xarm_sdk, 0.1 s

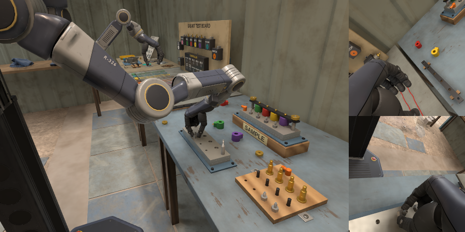R 479 -70 47, 0 0 -100, -72 69 0, 1, tips 16 36 124, 17 59 125, 6 45 63, -10 43 56, -22 42 51. L 439 348 250, 0 0 -100, -98 18 0, 39, tips 15 -20 124, 21 -75 125, 4 -74 125, -12 -75 122, -27 -77 109. Base. Camera 204 -688 425, 28 87 -41, 94 -33 -5
right.set_servo_cartesian([478.5, -70.2, 47.4, -179.8, 0.0, -133.6])
right.set_gripper_position(11)
right.move_thumb(15.8, 35.6, 124.2)
right.move_index(16.8, 58.8, 125.4)
right.move_middle(6.4, 44.7, 63.1)
right.move_ring(-10.0, 43.2, 56.2)
right.move_little(-21.9, 41.6, 50.8)
left.set_servo_cartesian([439.1, 347.5, 250.1, 180.0, 0.1, -100.3])
left.set_gripper_position(348)
left.move_thumb(14.6, -19.9, 124.4)
left.move_index(20.9, -74.5, 125.0)
left.move_middle(4.1, -74.0, 125.1)
left.move_ring(-12.4, -75.1, 121.7)
left.move_little(-27.3, -77.4, 109.4)
base.move(0.0, 0.0, 0.0)

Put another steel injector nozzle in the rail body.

right.set_servo_cartesian([478.0, -71.9, 46.9, -179.9, 0.1, -161.4])
right.set_gripper_position(0)
right.move_thumb(18.1, 50.7, 119.1)
right.move_index(18.7, 43.0, 119.3)
right.move_middle(6.4, 44.8, 63.1)
right.move_ring(-10.2, 43.4, 56.2)
right.move_little(-21.5, 41.6, 50.7)
left.set_servo_cartesian([438.7, 346.3, 250.7, 180.0, 0.1, -100.3])
left.move_thumb(15.0, -20.2, 124.3)
left.move_index(20.9, -74.6, 125.0)
left.move_middle(4.1, -74.2, 125.1)
left.move_little(-27.2, -77.8, 109.4)
base.move(0.0, 0.1, 0.0)
